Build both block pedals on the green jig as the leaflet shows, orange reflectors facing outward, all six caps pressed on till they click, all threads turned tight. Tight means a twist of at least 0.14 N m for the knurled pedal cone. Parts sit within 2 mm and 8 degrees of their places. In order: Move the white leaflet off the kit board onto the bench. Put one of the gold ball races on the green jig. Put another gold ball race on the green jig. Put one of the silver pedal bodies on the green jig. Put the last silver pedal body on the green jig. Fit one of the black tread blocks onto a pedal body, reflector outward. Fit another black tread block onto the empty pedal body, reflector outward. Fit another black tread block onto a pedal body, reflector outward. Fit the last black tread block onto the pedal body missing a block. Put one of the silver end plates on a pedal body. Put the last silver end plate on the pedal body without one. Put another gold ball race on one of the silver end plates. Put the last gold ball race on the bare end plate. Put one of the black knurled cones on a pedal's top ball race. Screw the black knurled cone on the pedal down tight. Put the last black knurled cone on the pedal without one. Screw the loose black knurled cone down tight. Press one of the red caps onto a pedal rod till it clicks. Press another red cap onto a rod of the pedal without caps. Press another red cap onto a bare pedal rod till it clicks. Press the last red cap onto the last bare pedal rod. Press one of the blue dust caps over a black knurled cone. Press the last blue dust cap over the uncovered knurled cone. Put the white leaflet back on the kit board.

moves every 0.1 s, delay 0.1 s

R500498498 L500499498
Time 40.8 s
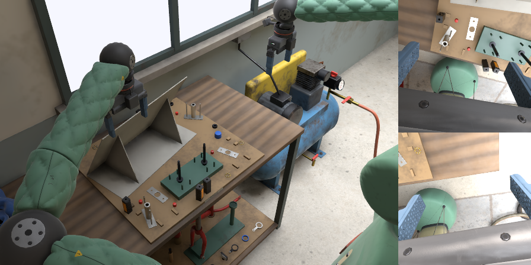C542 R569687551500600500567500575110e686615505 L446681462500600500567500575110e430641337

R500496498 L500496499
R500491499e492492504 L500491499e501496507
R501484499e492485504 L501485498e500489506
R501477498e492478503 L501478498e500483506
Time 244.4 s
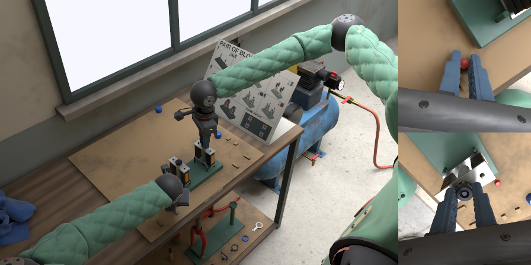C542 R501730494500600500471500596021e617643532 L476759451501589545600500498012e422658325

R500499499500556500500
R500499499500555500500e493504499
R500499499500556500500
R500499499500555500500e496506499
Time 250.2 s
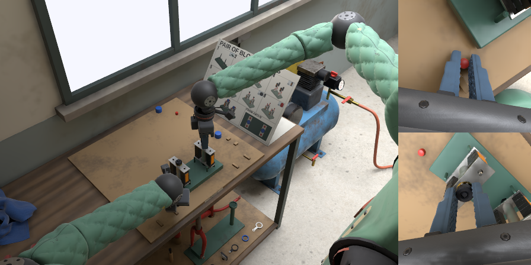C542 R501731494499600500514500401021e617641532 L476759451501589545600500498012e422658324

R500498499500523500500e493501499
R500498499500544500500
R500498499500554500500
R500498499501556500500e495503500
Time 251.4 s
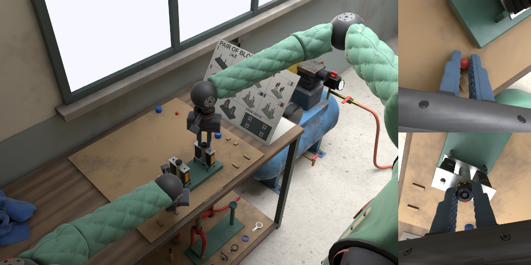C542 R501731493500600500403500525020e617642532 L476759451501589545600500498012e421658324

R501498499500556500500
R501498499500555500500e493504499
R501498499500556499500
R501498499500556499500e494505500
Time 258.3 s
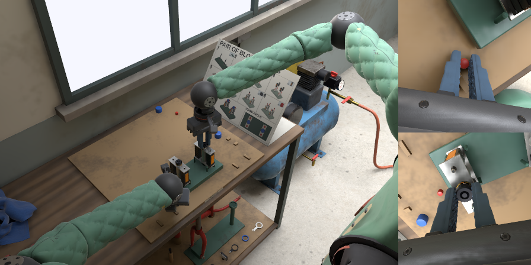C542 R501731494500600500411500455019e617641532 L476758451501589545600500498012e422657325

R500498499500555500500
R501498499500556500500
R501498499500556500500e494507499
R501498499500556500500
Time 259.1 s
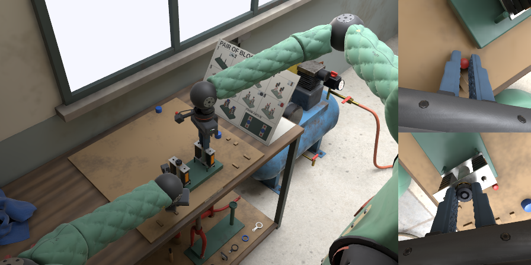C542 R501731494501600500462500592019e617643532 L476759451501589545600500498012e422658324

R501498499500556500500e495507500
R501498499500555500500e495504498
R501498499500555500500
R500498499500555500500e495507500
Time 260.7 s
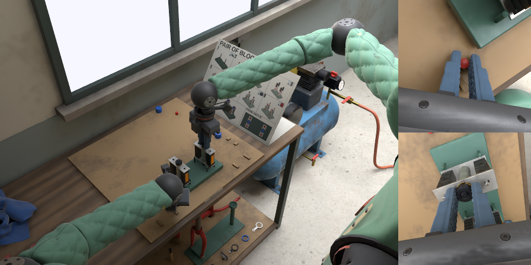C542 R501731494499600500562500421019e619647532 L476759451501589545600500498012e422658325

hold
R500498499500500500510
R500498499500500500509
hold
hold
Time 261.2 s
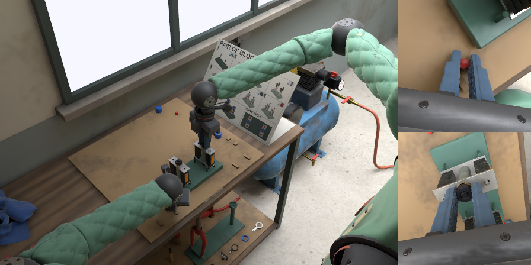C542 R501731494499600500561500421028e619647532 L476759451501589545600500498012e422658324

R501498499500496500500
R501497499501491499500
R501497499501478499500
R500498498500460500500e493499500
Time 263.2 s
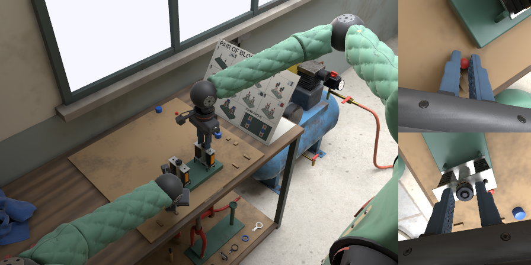C542 R501731493500600500431501573028e617643532 L476759451501589545600500498012e422658324

R501499499500444500500
R500498499500445501500e494501499
R500499499500445501500
R500498499500443500500e493501499
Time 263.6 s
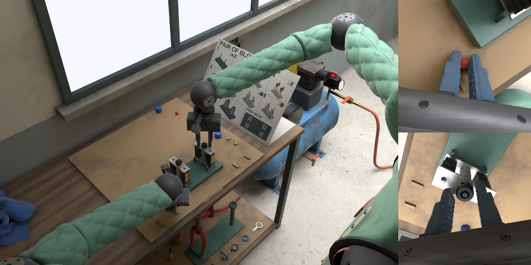C542 R501731493500600500400500499028e617642532 L476759451501589545600500498012e422658324

R501498499500444500500
R501498499500444500500e493500499
R501499499500445500500
R500498499500443500500e495501500
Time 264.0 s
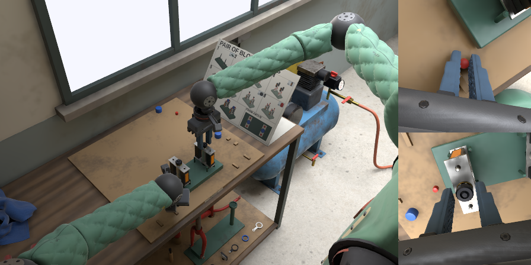C542 R501731493500600500434500425028e617641532 L476759451501589545600500498012e422658324

R501499499500455500500
R500498499500478501500
hold
hold
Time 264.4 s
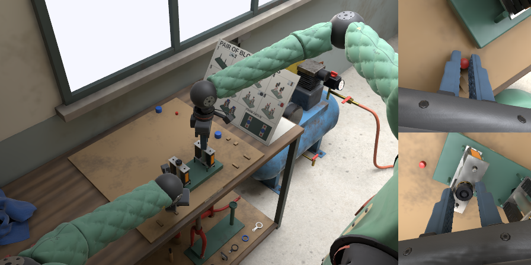C542 R501731493500600500489500401028e617641532 L476759451501589545600500498012e422657325

R500498499500501500472
hold
hold
hold
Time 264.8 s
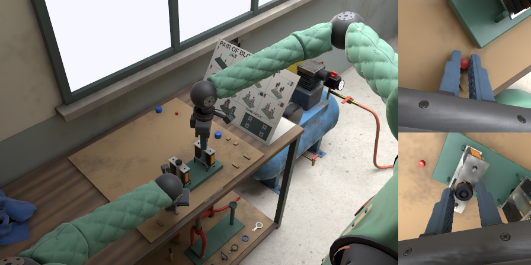C542 R501731493500600500489500401028e617641532 L476759451501589545600500498012e422657325

hold
hold
R501498499500512500500
R501498499500534500500e494502499
R501498499500549500500
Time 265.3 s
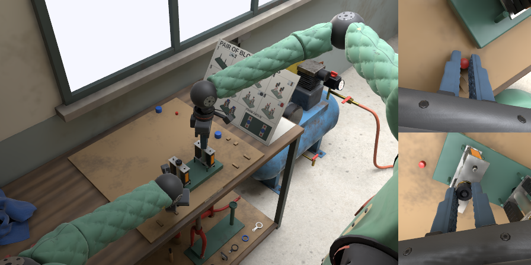C542 R501731494500600500482500402019e617641532 L476759451501589545600500498012e422657325

R501498499500554500500e494504499
R501498499500555499500
R501498498500555499500e492504499
R501498498500555500500
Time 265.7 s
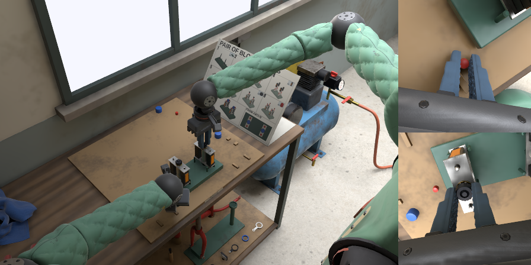C542 R501731494500600500419500442019e617641532 L476759451501589545600500498012e422658324

R500498498500555500500
R501498499500555499500e493506499
R500498498500556499500
R500498498500554499500e492504499
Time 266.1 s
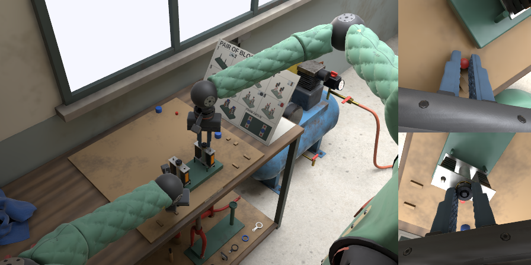C542 R501731494500600500402500519019e618642532 L476759451501589545600500498012e422658324

R500498498500554500500
R500498499500556500500e493504499
R500498499500555500500
R500498499500555500500e496504500
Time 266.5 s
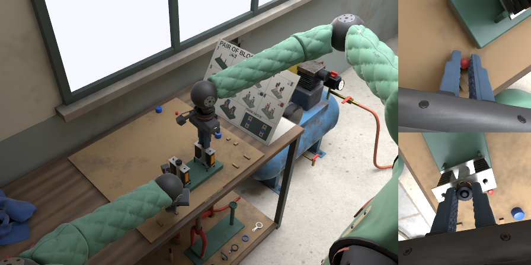C542 R501731494500600500446500584019e618643532 L476759451501589545600500498012e422658324

R500498499500556500500
R500498499500557500500e494504499 Le501501505
R501499499500557500500
R501498499500555500500e494506499
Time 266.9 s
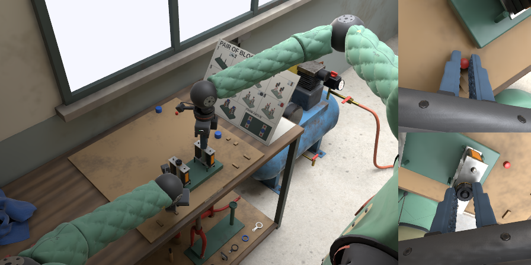C542 R501731494500600500524500597020e618644532 L476759451501589545600500498012e422657325

R501498499500555500500
R500499499500557500500e494505500
R501499499500555500500
R500499498500542500500e494504500
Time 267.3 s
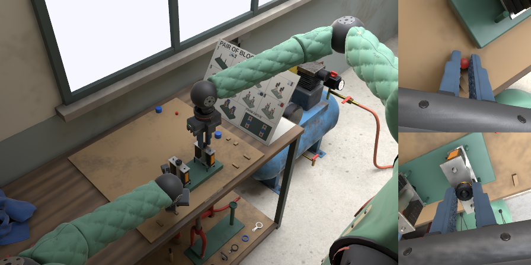C542 R501731494500600500588500548020e618645532 L476759451501589545600500498012e422657325

R500499499500522500500
R500499499500507500500
hold
hold
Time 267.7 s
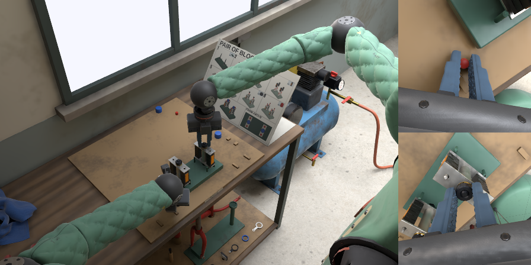C542 R501731494500600500599500512021e618645532 L476759451501589545600500498012e422658325

R500498499500501500510
R500498499500501500507
hold
R501499499
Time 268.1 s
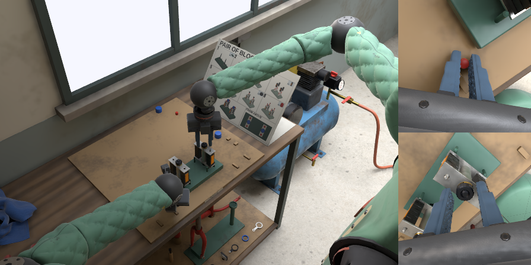C542 R501731494500600500599500512028e618645532 L476759451501589545600500498012e422658325

R500495500 L501491495
R499488503 L501477489500499500500
R494487514500499500496 L503465492500495500500
R486497532 L508460503499488500500
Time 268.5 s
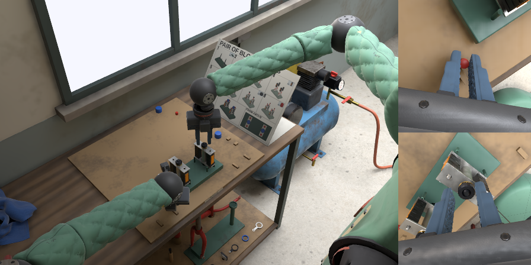C542 R500727496500600500599500512024e618644532 L477750449500589545600499501012e421654321

R481507544500498500500e484507499 L509457514499483501500
R480514549e481507498 L507453521499479501500
R479516549501498501500 L508456527500477500500
R479518546501497501500 L511465532500478500500
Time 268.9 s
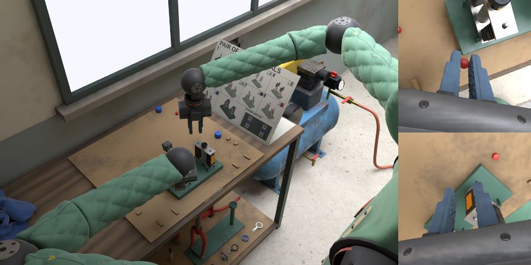C542 R492732514500600499599500514024e615645531 L479734456488590543596500526012e422649328

R480519545501497500500 L512478531501483501500
R480520545501497500500e470515493 L511492524501489501500e509501538
R481518545e469514493 L506501513501494501500
R481516548501498501500e469517491
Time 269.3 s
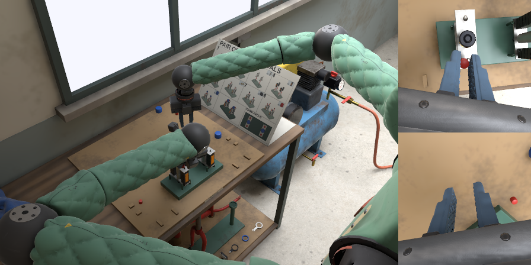C542 R483741534501600499598500518024e606651530 L484727468479589539588501547012e425646344

R484514548501497501500e468520491
R486510550501497501500e467517489 L500496499501500500500
R488511550501498500500e462522487
R488508550501498500500e458519484
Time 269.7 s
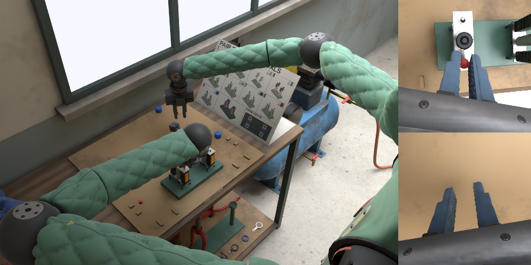C542 R476747555500600499598500522024e596656527 L484728468478589540588501548012e426647347

R489508543 L501500499
R492506534501499501500
R496504519
hold
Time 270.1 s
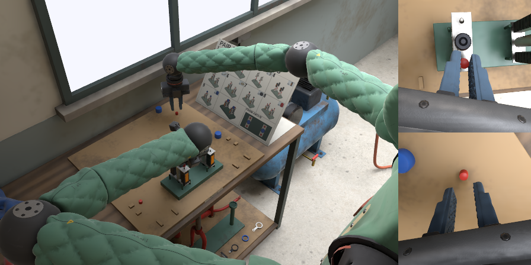C542 R471751573500600499597500523024e585661522 L484728469478589540588501548012e426646347

hold
hold
hold
R500506499501499499500 L501499498
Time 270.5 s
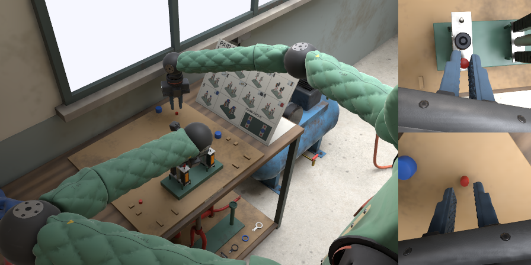C542 R471752574500600500597500523024e584662521 L484728468478589540588501548012e426646347

R500514499 L502499498500500499500
R500516499501499500500 L502500498
R500513499 L501501498
R501507499 L501503498
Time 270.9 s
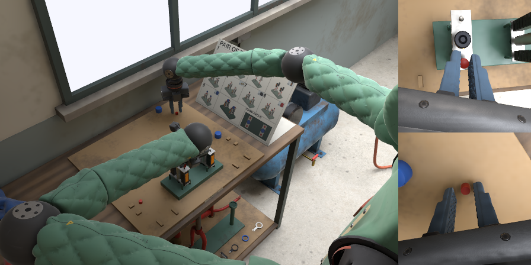C542 R471758574500600501597500525024e582665520 L484728468478589540588500548012e426647347

R501503498500500500476 L501504499
L501504499
L500503499
hold
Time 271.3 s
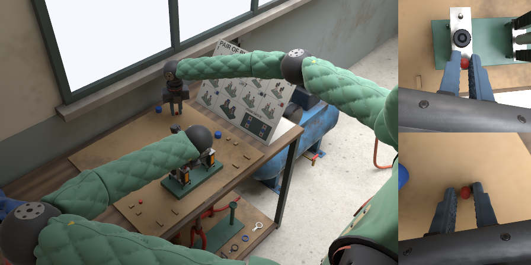C542 R471760574500600500597500525012e581667520 L485730468478589540588500548012e426648347

hold
L500501498
hold
hold
hold
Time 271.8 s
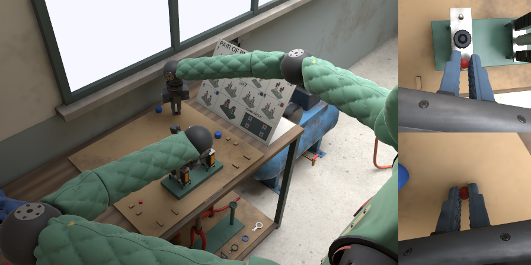C542 R471760574500600500597500525011e581667520 L484730468478589540588500548012e426648347

L500502498
L500504498
L500505498
L500506498
